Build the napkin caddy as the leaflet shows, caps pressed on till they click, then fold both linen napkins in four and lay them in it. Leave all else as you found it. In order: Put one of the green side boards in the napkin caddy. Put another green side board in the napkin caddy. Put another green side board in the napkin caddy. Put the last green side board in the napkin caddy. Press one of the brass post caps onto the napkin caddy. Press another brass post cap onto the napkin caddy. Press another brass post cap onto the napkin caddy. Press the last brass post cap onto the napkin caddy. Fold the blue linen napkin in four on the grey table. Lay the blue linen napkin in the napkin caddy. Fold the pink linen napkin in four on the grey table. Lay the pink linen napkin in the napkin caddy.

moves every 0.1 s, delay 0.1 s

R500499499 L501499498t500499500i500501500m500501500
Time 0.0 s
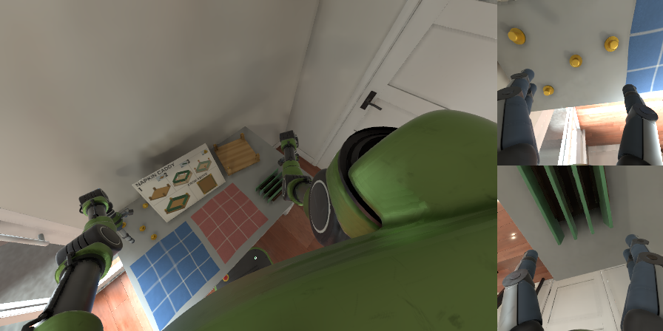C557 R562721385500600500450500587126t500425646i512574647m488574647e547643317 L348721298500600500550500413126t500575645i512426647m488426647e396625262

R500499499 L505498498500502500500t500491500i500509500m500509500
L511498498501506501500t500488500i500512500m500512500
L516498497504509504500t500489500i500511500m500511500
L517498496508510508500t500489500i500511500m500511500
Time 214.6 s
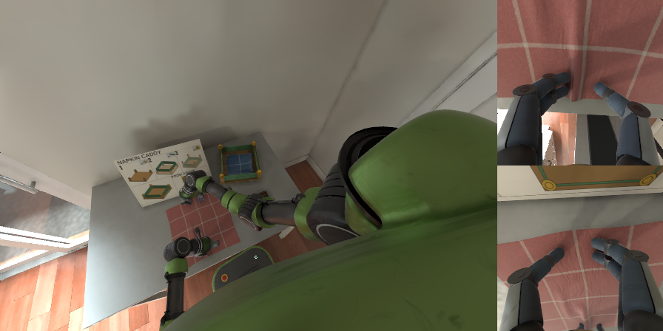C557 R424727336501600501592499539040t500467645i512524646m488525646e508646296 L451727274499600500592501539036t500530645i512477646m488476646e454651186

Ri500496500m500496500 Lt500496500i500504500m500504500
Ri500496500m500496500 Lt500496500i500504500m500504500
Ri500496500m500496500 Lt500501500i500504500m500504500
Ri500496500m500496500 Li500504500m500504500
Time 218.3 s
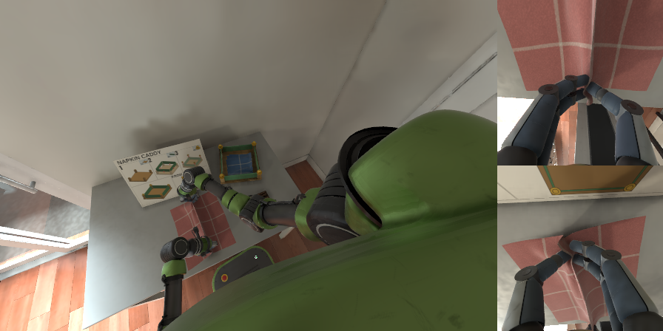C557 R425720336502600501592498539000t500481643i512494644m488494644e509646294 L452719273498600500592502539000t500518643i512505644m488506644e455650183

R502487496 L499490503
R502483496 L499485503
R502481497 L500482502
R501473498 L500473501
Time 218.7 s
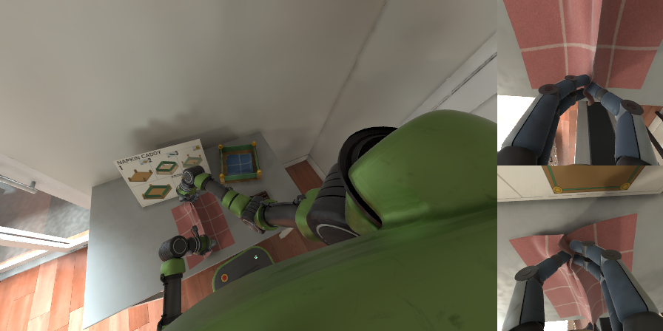C557 R425716336502600501592498539000t500481643i512494644m488494644e510647293 L451716274498600499592502539000t500518643i512505644m488505644e455650184

R500463499 L500463500
R498454499 L498454499
R496450497 L496450497
R492449496 L492450495
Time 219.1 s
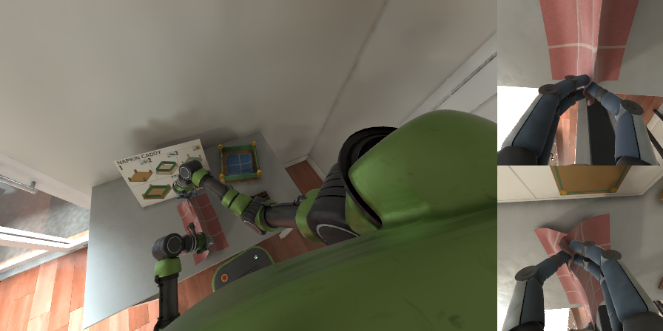C557 R424704335502600501592498539000t500481643i512494644m488494644e511648293 L451703274498600500592502539000t500517643i512505644m488505644e455650183

R488452494 L488452494
R484462493 L484462493
R484475492 L483475493
R489491494 L489493494
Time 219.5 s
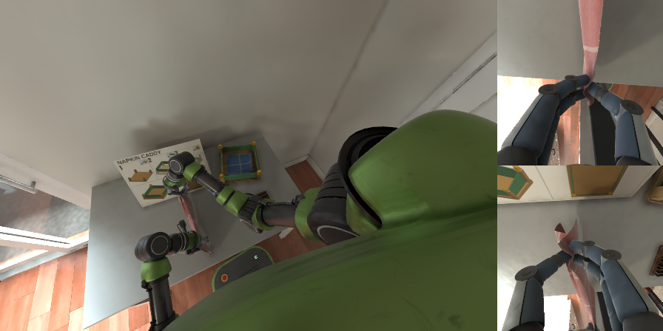C557 R420689333502600501592498539000t500481643i512494644m488494644e508646293 L446688272498600500592502539000t500517643i512505644m488505644e457651185

R497506498 L497507497
R511519503 L511519503
R523527509 L523527508
R533531513 L533531513
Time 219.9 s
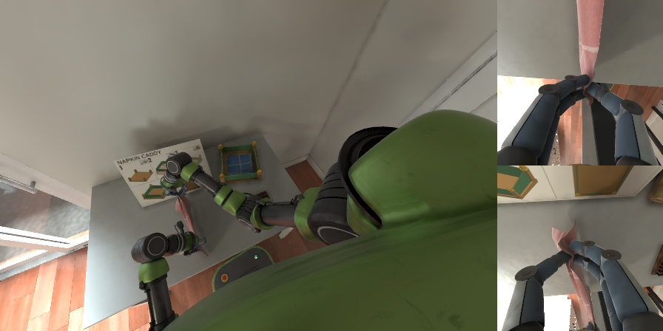C557 R420691333502600501592498539000t500481643i512494644m488494644e507645294 L446691272498600499592502539000t500517643i512505644m488505644e459651186

R537533516 L538533514
R538534516 L539534515
R538534516 L539534515
R538534516 L539534514
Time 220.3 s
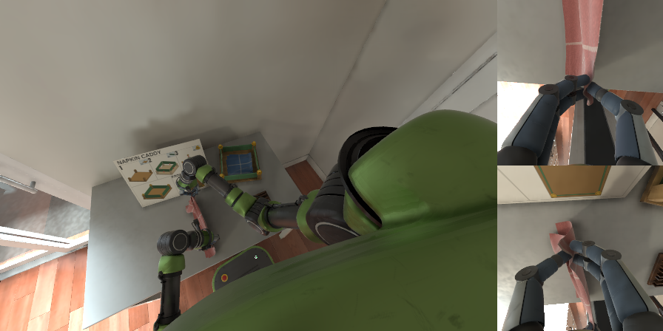C557 R431702339502600501592498539000t500481643i512494644m488494644e514649292 L458702277498600499592503539000t500517643i512505644m488505644e451651185

R539534515 L539534514
R538534516 L539534514
R537533515 L538534514
R533529513 L534530513
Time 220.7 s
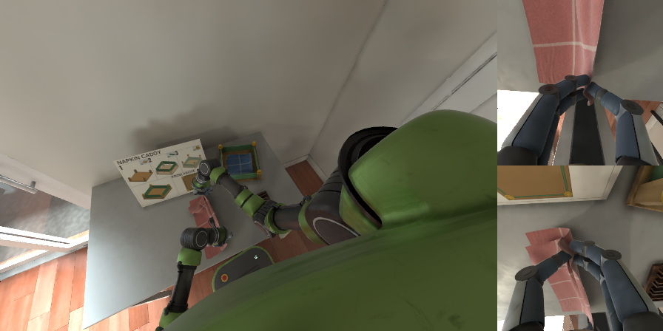C557 R444714344502600501592498539000t500481643i512494644m488494644e521651291 L471714282498600499592503539000t500517643i512505644m488505644e445652190

R528524511 L528524511
R520517508 L520517507
R512511505 L513511505
R506505502 L507506501
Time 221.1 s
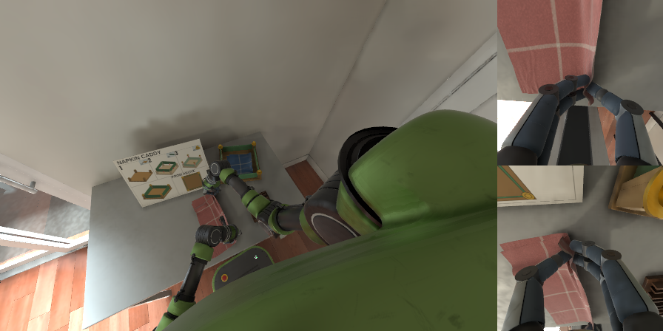C557 R453722348502600501592498539000t500481643i512494644m488494644e525652290 L479722286498600499592502539000t500517643i512505644m488505644e442654196

L503502500
R501500500
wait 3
R500499499
hold
hold
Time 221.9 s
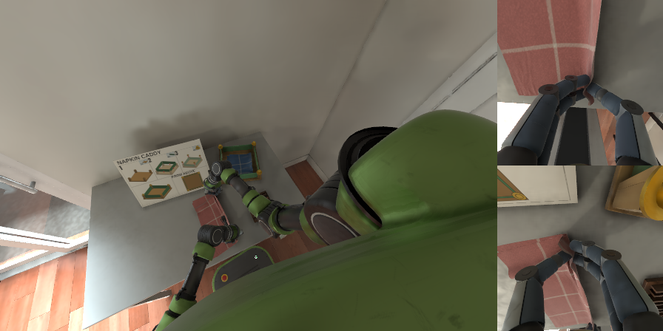C557 R454723348502600501592498539000t500481643i512494644m488494644e525652291 L481723286498600499592502539000t500517643i512505644m488505644e443654197

R502500500t500506498i500498498m500498498 L503500500t500492497i500503498m500502498
R505499501t500498501i500514502m500514502 L505499501t500502500i500487502m500486502
R508498502t500488502i500529503m500529503 L508498502t500513502i500472503m500471503
R510496503t500484503i500533503m500534503 L510496503t500517503i500467503m500467503
R510490503i500523501m500523501 L511491504t500514502i500477501m500477501
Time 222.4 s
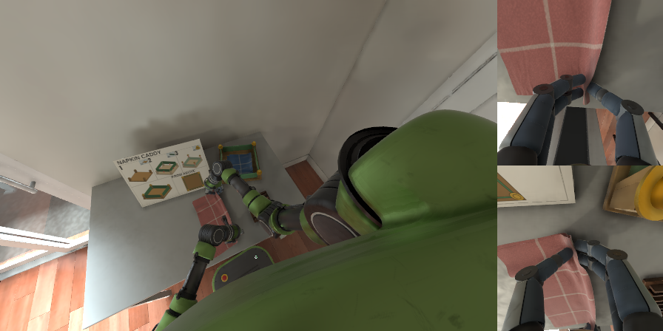C557 R455723349502600501592498539010t500478643i512506645m488506645e526652290 L482723287498600499592502539009t500520644i512494646m488494645e443654198

R509484503i500516500m500515500 L509485503i500484500m500485500
R506479502m500508500 L506480502
R503474500 L503477500500501500500
R501465499500499500500 L498473498500507500500
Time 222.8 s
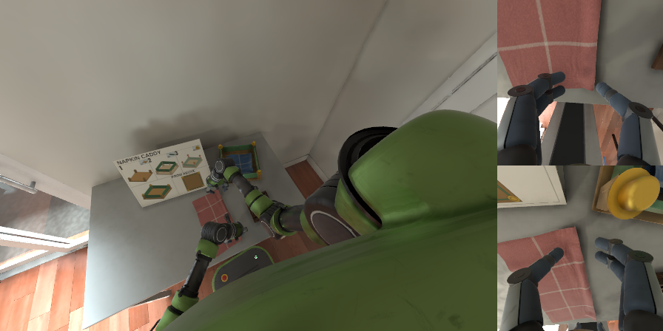C557 R458719350502600501592498539048t500466645i512531647m488531646e528653290 L485719288498600499592502539048t500534646i512469647m488469647e442655200

R500453498500497500500 L494471496500514500500
R500440497500494500500 L488481494500526500500
R500433496500489500500 L484494492499536500500
R500437494500480499500 L482505492499539500500
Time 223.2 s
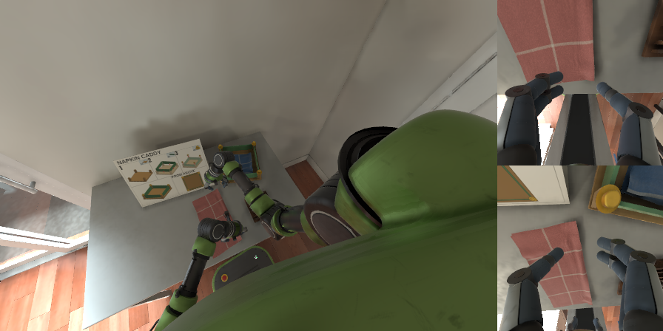C557 R458705350501600501591498541050t500466645i512533647m488533646e528653289 L483710287498600500597502526050t500534646i512467647m488467647e443655200

R501448492500472500500 L483509493499538500500
R501468489504467503500 L483509494499536500500
R501488486508464508500 L482507495500536500500
R502509482515460511500 L480506494504538500500
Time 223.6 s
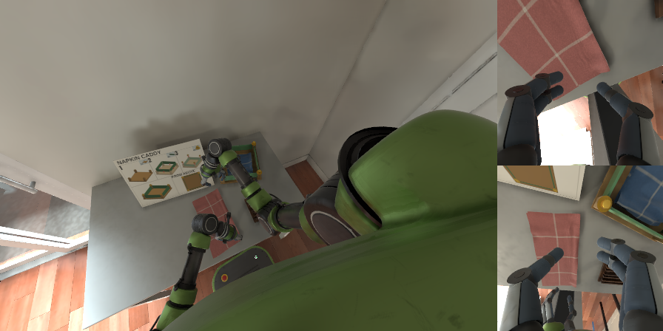C557 R458686348500600503576498565050t500466645i512533647m488533646e525652293 L477713285498600500598502481050t500534646i512467647m488467647e445655203

R502523481520456511500 L477505493509540501500
R503526482525454509500 L475504491517540503500
R502523485529453507500 L474503491523539505500
R502515489531453504500 L475502491526539507500
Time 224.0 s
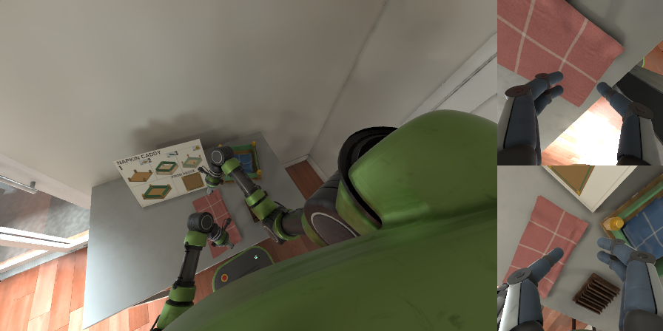C557 R458691342482596520537488592050t500466645i512533647m488533646e531654284 L469715283499600510580507440050t500534646i512467647m488467647e446655202

R502509492532453500500 L476502492525540510500
R503502495532453497500 L478501494522541514500
R503498498531453494500 L480500495518542516500
R503493500530453491500 L481500496513543518500
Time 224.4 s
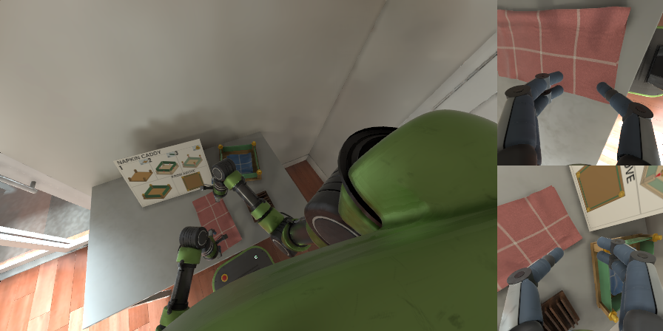C557 R459695341464585539486454588050t500466645i512533647m488533646e538656276 L461715282501592538543534417050t500534646i512467647m488467647e445652189

R503490502530453488500 L482499496509544519500
R503486502528454485500 L482499496504545521500
R503485502527454481500 L481499496500545521500
R503484502524455477500 L481498498495544521500
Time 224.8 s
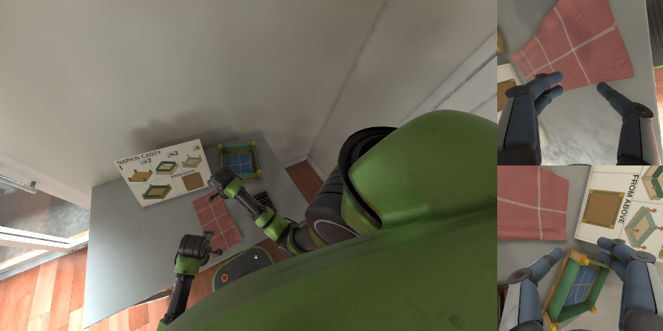C557 R459692341450575543440434546050t500466645i512533647m488533646e542656272 L454715281505587549489549413050t500534646i512467647m488467647e444650183

R503483501522455473500 L481498499490542521500
R504483499518456470500 L481497501485541520500
R504483497515457467500 L481497501481540518500
R505483493510457465500 L480497503476538515500
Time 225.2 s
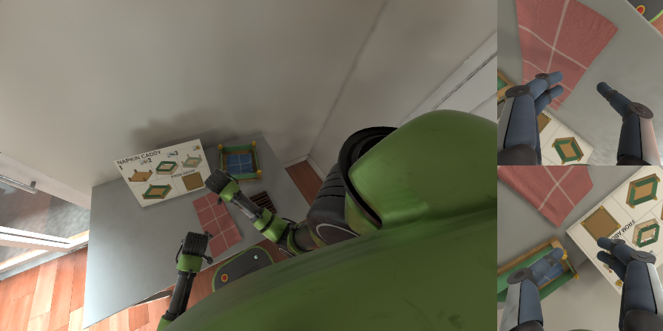C557 R460687342451579536413452489050t500466645i512533647m488533646e541656272 L447715280506593538437533429050t500534646i512467647m488467647e443651187

R506483490506457464500 L480497504474537512500
R507483485500456465500 L481496506479539509500
R509484480494456467500 L483495507487543506500
R510487475489454471500 L486495508495547503500
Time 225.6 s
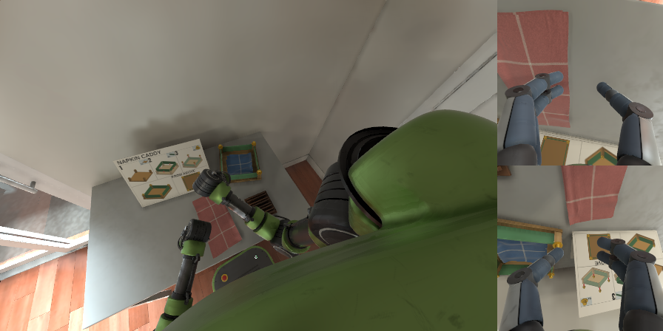C557 R462681338472593524419490442050t500466646i512533647m488533646e535656275 L440714281502600509409506460050t500534646i512467647m488467647e445654197

R511490472486453477500 L489494510499548502500
R512497472490450485500 L493493514501547501500
R512505474495448492500 L497492518501546501500
R512518476499449498500 L502492523501544500500
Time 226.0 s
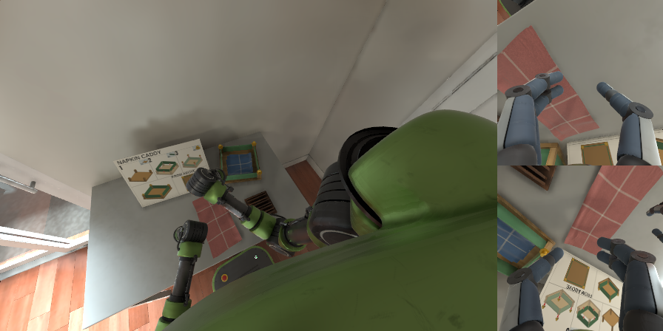C557 R466678330494600501460499408050t500466646i512533647m488533646e533655276 L436712285503600503401502514050t500534646i512467647m488467647e446654194

R510531479500453500500 L507491527501542500500
R508548481500459501500 L512492533501542500500
R506561485500466501500 L515493537501543500500
R505566489500476501500 L516499538501542500500
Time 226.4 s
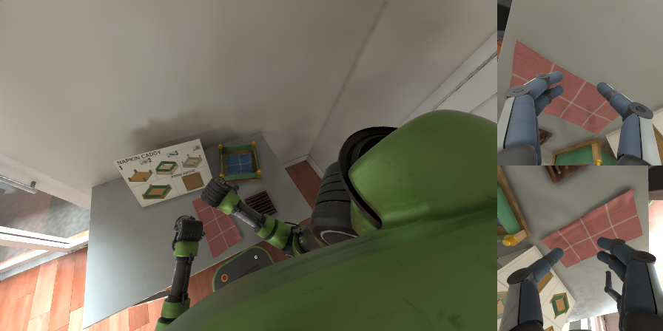C557 R469687322497600497516498401050t500466645i512533647m488533646e547656269 L437710294504600502420502561050t500534646i512467647m488467647e447654196

R504563493500486501500 L514505535501538500500
R502552495500493501500 L510514525501527500500
R502541497 L506519515501516499500
R501528498 L503519506501507499500
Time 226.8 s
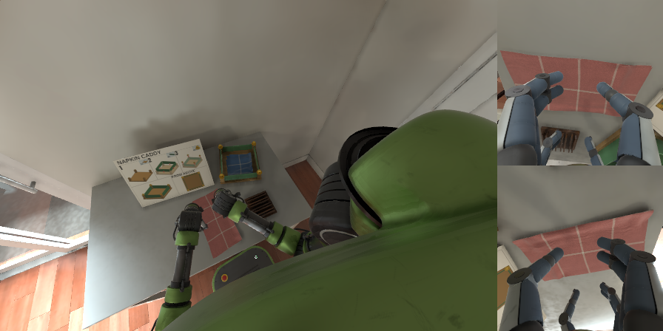C557 R470708319497600496538498407050t500466646i512533647m488533646e555655264 L442711305504600500455502589050t500534646i512467647m488467647e447655203

R501518499 L502514501
R501509499 L501508499
hold
hold
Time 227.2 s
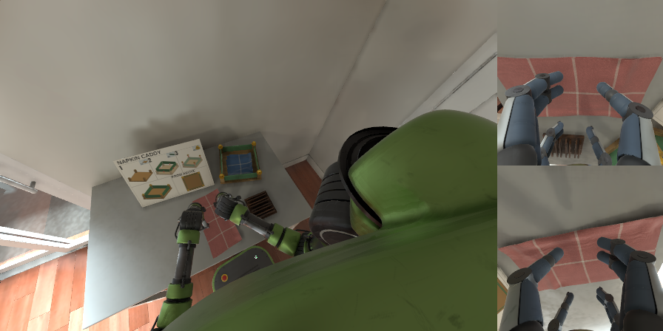C557 R470716319497600497539498408050t500466646i512533647m488533646e555655264 L443716307505600500461502592050t500534646i512467647m488467647e447655205

hold
hold
hold
L500499498
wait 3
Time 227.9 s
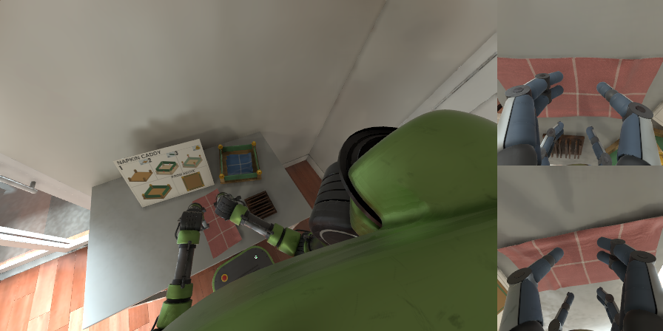C557 R471717319497600497539498408050t500466646i512533647m488533646e555655264 L443717307505600500460502592050t500534646i512467647m488467647e447655205

R499506498500497500500 L500503496500499500500
R498513496500493500500 L501508494500497500500
R498520495500491501500 L501514490500495500500
R498523495500492501500 L501518489500494500500
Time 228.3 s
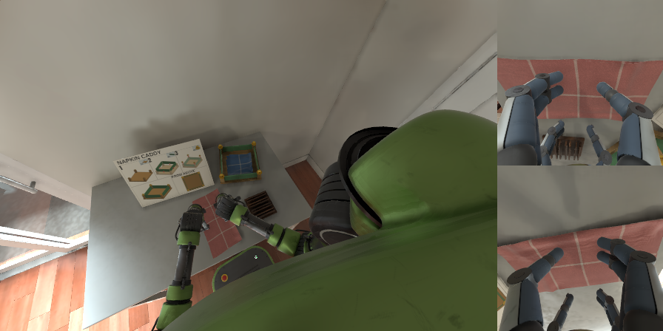C557 R470719318497600496543498410050t500466646i512533647m488533646e555655264 L443718306505600500459502591050t500534646i512467647m488467647e447655204

R499522496 L501519490500494500500
R500518497500497500500 L501518493
L501515496500497501500
R500504500 L501512497
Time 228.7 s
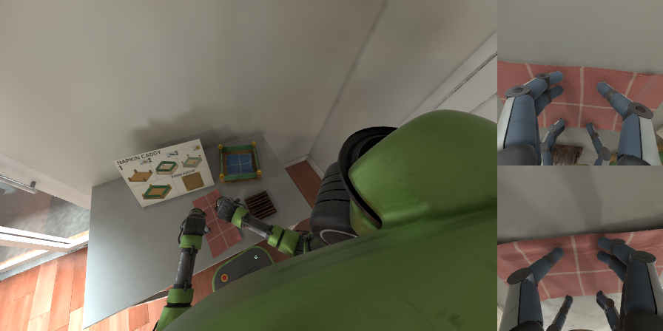C557 R470726317497600496548498412050t500466645i512533647m488533646e555655264 L443724303505600501453502588050t500534646i512467647m488467647e447655202

R501502499 L501507499500499500500
hold
R501502499499500500500
hold
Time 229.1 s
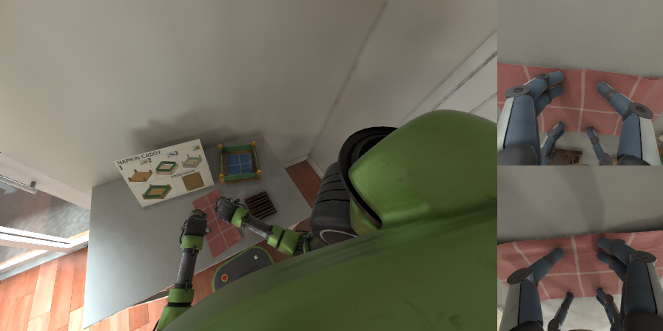C557 R469727318497600496549499413050t500466645i512533646m488533646e555655265 L443726303505600501452502588050t500534645i512467647m488467647e447655203

hold
hold
Rt500504500i500495500m500495500 Lt500495500i500505500m500505500
hold
Rt500505500m500495500 Lt500495500i500505500m500505500
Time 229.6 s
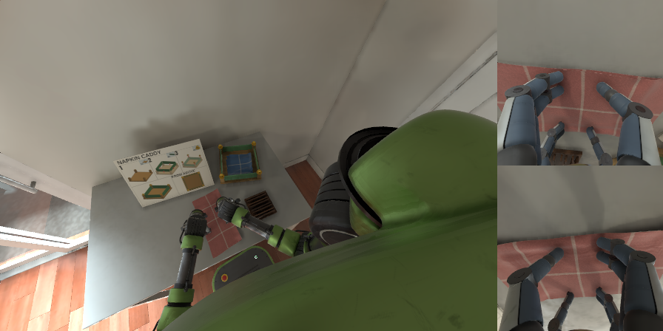C557 R469727318496600496549498413047t500467645i512531646m488531646e555655264 L443726303505600501452502588046t500532645i512468647m488469647e447655203

Rt500505500i500495500m500495500 Lt500495500i500505500m500505500
Ri500495500m500495500 Lt500495500i500505500m500505500
Rt500504500i500495500m500495500 Lt500495500i500505500m500505500
Rt500504500i500495500m500495500 Lt500495500i500505500m500505500
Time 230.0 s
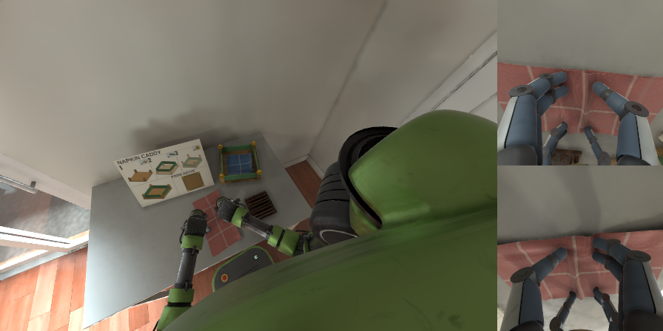C557 R469727318496600496549498413037t500472645i512526646m488525646e555655264 L443726303505600501452502588036t500527645i512472647m488475647e447655203

Rt500504500i500495500m500495500 Lt500495500i500505500m500505500
Rt500504500i500495500m500495500 Lt500495500i500505500m500505500
Rt500504500i500496500m500495500 Lt500496500i500505500m500505500
Rt500504500i500496500m500495500 Lt500496500i500505500m500505500
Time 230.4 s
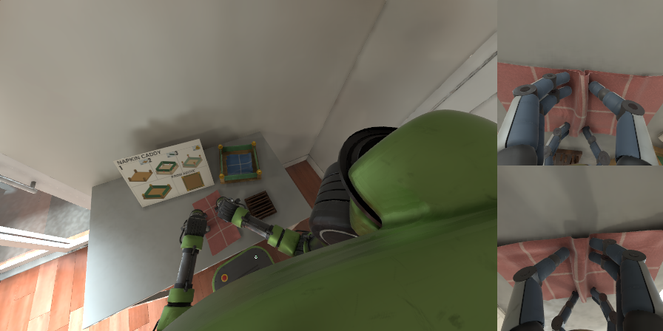C557 R469727318496600496549498413027t500476645i512521646m488519646e555655264 L443726303505600501452502588025t500521645i512477646m488481647e447655203

Rt500504500i500496500m500495500 Lt500496500i500505500m500505500
Rt500504500i500496500m500495500 Lt500496500i500504500m500505500
Ri500496500m500495500 Lt500496501i500504501m500505500
Rt500503501i500496501m500495500 L500502499t500496501i500504501m500506500
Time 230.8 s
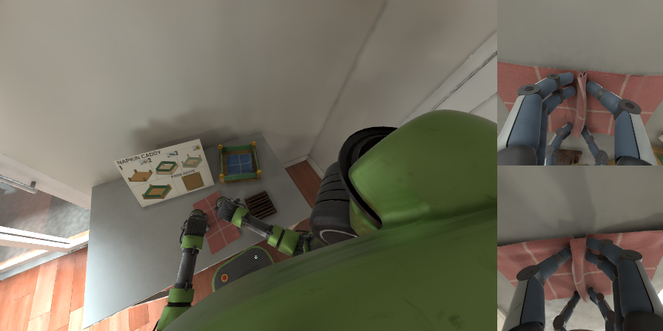C557 R469727318496600496549498413018t500480645i512517646m488513647e555655264 L443727303505600501452502588015t500517645i512482646m488487647e447655203

Rt500503501i500496501m500495500 Lt500495500i500504500m500506500
Rt500504500i500496500m500495500 Lt500494500i500506500m500506500
Rt500505500i500495500m500495500 Lt500494500i500505500m500506500
Rt500505500i500495500m500495500 Lt500495500i500505500m500506500
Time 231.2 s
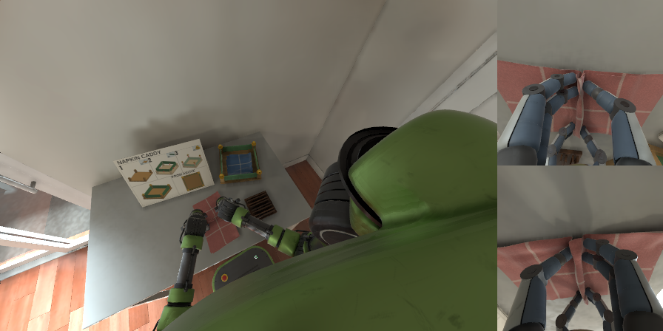C557 R469727318496600496549498413009t500484645i512512647m488508647e555655265 L443726303505600501452502588004t500511646i512487647m488493647e447655203

Rt500504500i500495500m500494500 Lt500494500i500505500m500506500
Rt500505500i500495500m500494500 Lt500498499i500506500m500502499
Rt500505500i500495500 Li500506500
Rt500501500i500495500m500497499 Li500507499
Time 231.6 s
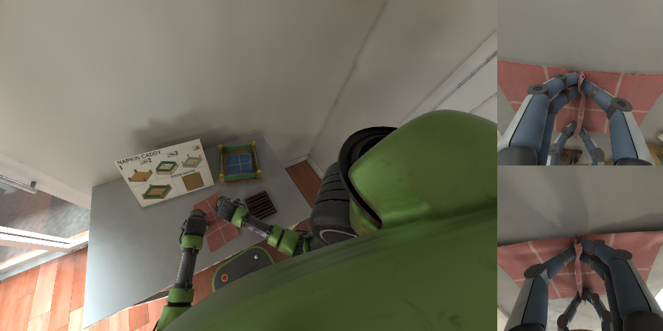C557 R469727318496600496549498413001t500488646i512507647m488504648e555655265 L443726303505600501452502588000t500510646i512491647m488495648e447655203

Ri500494500 Lt500494498i500504498m500505498
Rt500502499i500499499m500496498 Lt500488495i500507496m500509496
Rt500508497i500495497m500492496 Lt500483492i500511494m500514494
Rt500514494i500492495m500487494 Lt500482491i500513494m500515493
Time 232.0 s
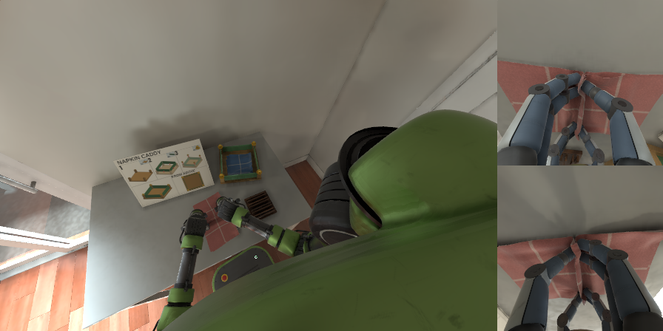C557 R469726318496600496549498413000t500488646i512504647m488504648e555655265 L443726303505600501452502588000t500509646i512493646m488495647e447655203

Rt500518492i500488494m500484492
R501501500 L499502499
R501499500 L499500499
R502496500 L499497499
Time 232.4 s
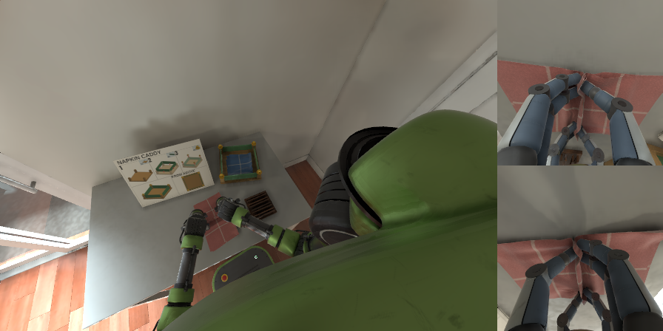C557 R469727318496600495549498413000t500490645i512504646m488504648e555655265 L443726303505600501452502588000t500508645i512493646m488495647e447655203

R503493500 L498493498i500512495
R503489501 L498489498
R504486501 L497486497
R504485501 L497485497
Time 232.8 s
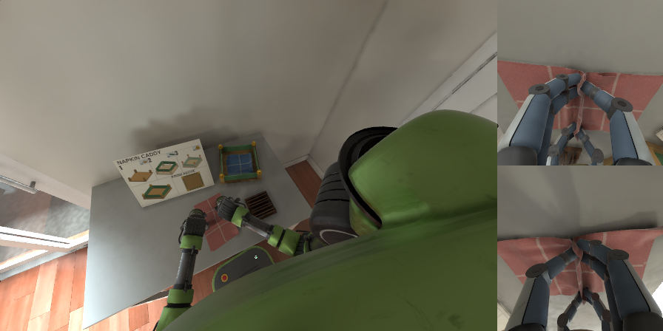C557 R470724317496600495549498413000t500491645i512503646m488504648e555655264 L443724303506600501452502588000t500508645i512493646m488495647e447655202

R505485500 L497485497
R504488500 L498488497
hold
R504497501
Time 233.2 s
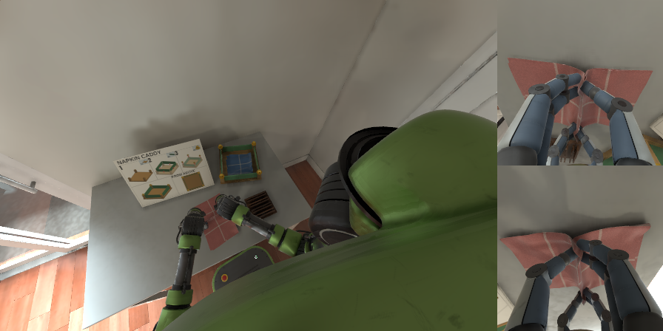C557 R470719318496600495549498413000t500491645i512504646m488504648e556655264 L443719303506600501452502588000t500508645i512493646m488495647e447655201

hold
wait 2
R501495499 L500495499
R499490498 L503490500
R499486498 L503486500
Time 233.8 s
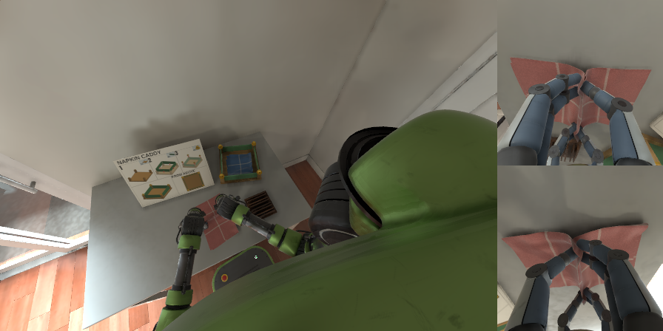C557 R470719318496600495549498413000t500491645i512504646m488504648e556655264 L443719303506600501452502588000t500508645i512493646m488495647e447655201

R499483499 L502483500
R500476499 L501476499
R500467499 L500467499
R501460499 L500460499
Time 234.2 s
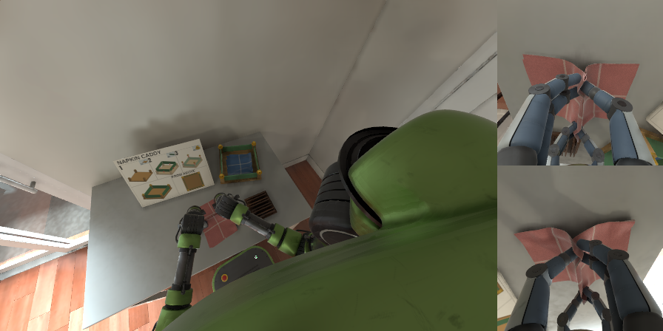C557 R469713317497600495549498413000t500491645i512504646m488503648e556655264 L444713303505600501452502588000t500508645i512493646m488495647e447655201

R501456499 L500456499
R501455499 L501455499
R500454499 L501454499
R500455499 L501454499
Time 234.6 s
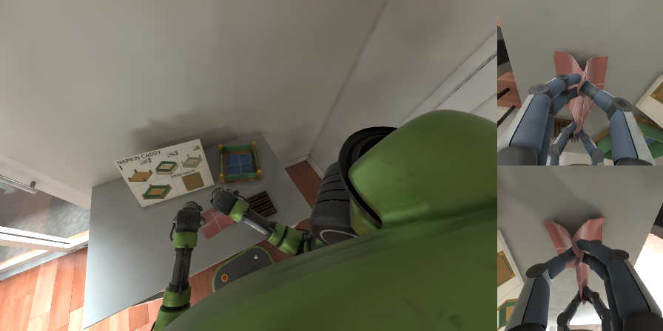C557 R469699317496600496549498413000t500491645i512504646m488503648e555655264 L444699303505600501452502588000t500508645i512493646m488495647e447655202

R500455499 L500455499
R501459500 L500459500
R501463501 L500464501
R501473505500501500500 L500473506500501500500
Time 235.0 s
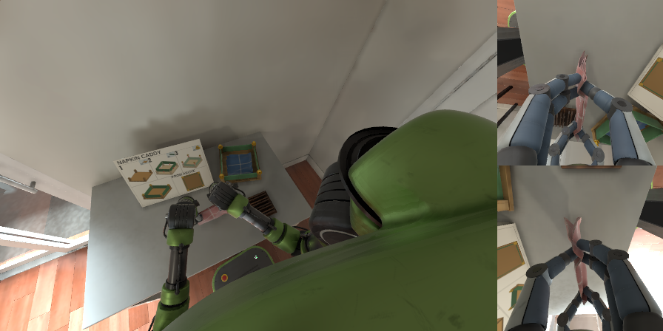C557 R469684317496600496549498413000t500491645i512504646m488503648e552656266 L444684303505600501452502588000t500508645i512493646m488495647e447656205

R501481511500502500500 L500481512500502500500
R502489517500503500500 L501489520500503500500
R502492522500503500500 L501492524499503500500
R502495519 L501495522
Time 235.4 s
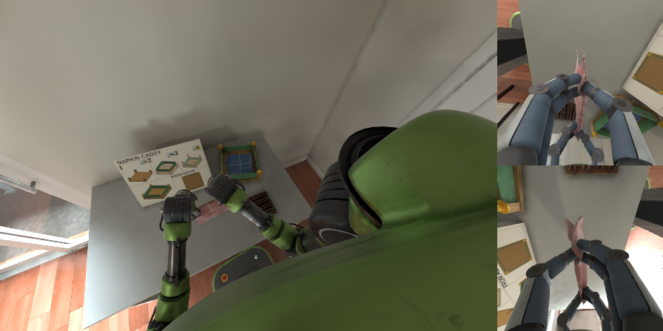C557 R469677321496600496547498412000t500491645i512504646m488503648e548656268 L444677307505600501454502589000t500508645i512493646m488495647e447656212

R502497514500502500500 L500496516500502500500
R501498507
hold
hold
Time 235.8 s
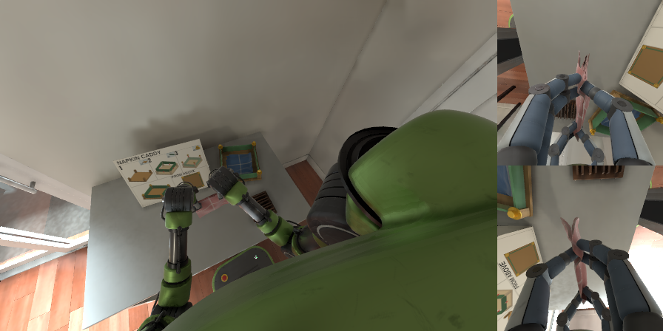C557 R470675326496600495545498411000t500491645i512504646m488503648e545656269 L444675313506600500456503590000t500508645i512493646m488495647e448656219

hold
hold
hold
hold
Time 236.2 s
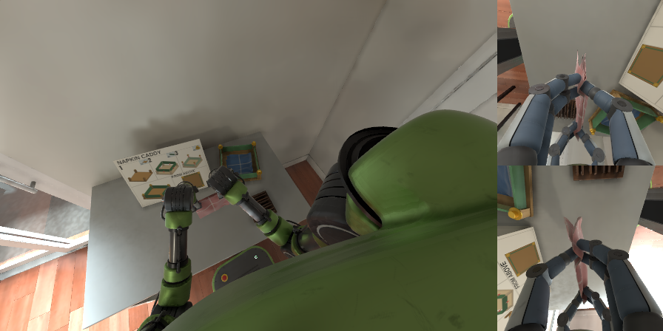C557 R470675326496600495545498411000t500491645i512504646m488503648e545656270 L444675313506600500456502590000t500508645i512493646m488495647e447656219

hold
hold
B503498497
B512492486
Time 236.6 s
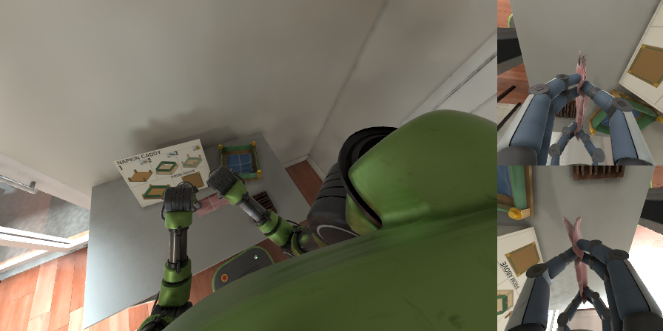C557 R470675326496600495545498411000t500491645i512504646m488503648e545656269 L444675313506600500456502590000t500508645i512493646m488495647e448656219

B526483470
R502501504500500500500 B537475456
B543471450
B542471451
